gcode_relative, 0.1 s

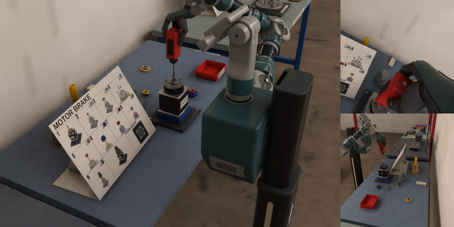R 412 -288 1127, 7 13 -99, 100 -7 7, 35, tips 16 20 124, 23 71 125, 6 70 125, -10 43 56, -22 42 51. Base. Camera -279 973 1803, 40 -71 -57, -88 -48 -2

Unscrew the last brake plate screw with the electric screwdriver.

G91 G1 X-0.1 Y0.2 Z-0.3 A-0.6 B0.0 C0.1 S20.0
